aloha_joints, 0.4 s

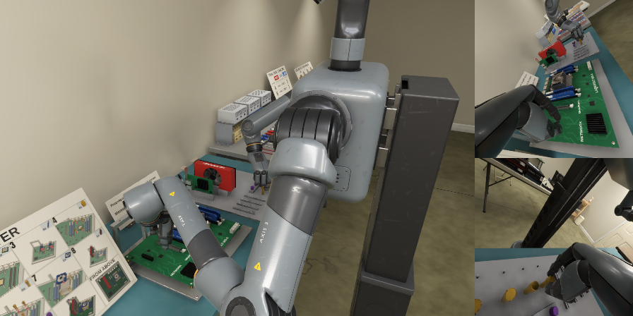R joints 26 82 -59 108 112 -69 -114, 339 -340 43, 0 0 -100, -65 76 0, 2, tips 17 33 124, 25 60 125, 6 44 75, -13 40 66. L joints -4 43 -19 127 56 -69 -27, 432 171 117, 0 0 -100, -46 89 0, 0, tips 17 -36 124, 24 -56 125, 6 -44 75, -13 -40 67. Torso joints 781. Base. Camera -33 741 702, 37 -83 -43, -91 -41 0
[-0.066, 0.751, -0.327, 2.217, 0.984, -1.211, -0.477, 0.00, 0.017, -0.036, 0.124, 0.024, -0.056, 0.125, 0.006, -0.044, 0.075, -0.013, -0.040, 0.067, 0.447, 1.435, -1.033, 1.878, 1.953, -1.205, -1.985, 0.02, 0.017, 0.033, 0.124, 0.025, 0.060, 0.125, 0.006, 0.044, 0.075, -0.013, 0.040, 0.066, 0.781, 0.000, 0.000, 0.000]

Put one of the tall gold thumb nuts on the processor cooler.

[-0.066, 0.751, -0.327, 2.218, 0.984, -1.211, -0.477, 0.00, 0.017, -0.036, 0.124, 0.024, -0.056, 0.125, 0.006, -0.044, 0.076, -0.013, -0.040, 0.067, 0.448, 1.450, -1.025, 1.893, 1.962, -1.210, -1.980, 0.00, 0.019, 0.051, 0.118, 0.024, 0.044, 0.118, 0.006, 0.044, 0.070, -0.013, 0.040, 0.061, 0.781, 0.000, 0.000, 0.000]
